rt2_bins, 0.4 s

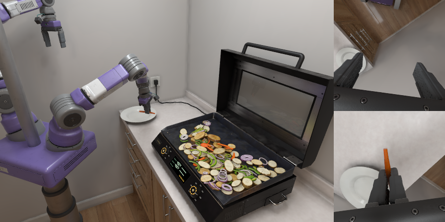R 563 -270 147, 23 1 -97, -97 4 -23, 9. L 377 174 572, 0 0 -100, 0 100 0, 94. Camera -578 -831 780, 84 32 -45, 35 -94 -2

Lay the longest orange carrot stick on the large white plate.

0 175 182 97 127 121 139 234 128 128 128 128 128 128 0
